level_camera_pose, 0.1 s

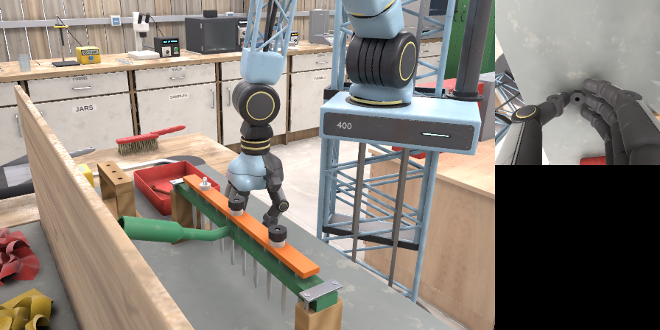R 12 471 845, 0 100 0, -94 -1 -35, 24, tips 0 -25 176, 30 19 178, 0 22 179, -30 17 178. Camera 495, 0 36 93, 100 1 0
R503618461500600500406499465024t500500500i500500500m500500500r500500500

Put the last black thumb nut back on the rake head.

R503618461500600500406499465007t500512496i500496498m500491497r500496498
